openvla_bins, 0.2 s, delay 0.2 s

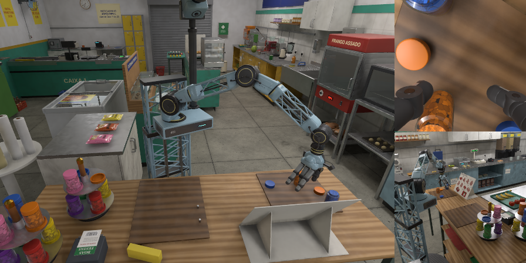R 595 262 1245, -1 89 45, -88 21 -43, 66, tips 0 -46 176, 30 125 157, 0 44 178, -30 125 157. Base. Camera 899, 0 -89 -45

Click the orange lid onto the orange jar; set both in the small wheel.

147 130 133 128 128 128 112 128 128 128 128 128 128 128 128 128 128 128 128 128 128 128
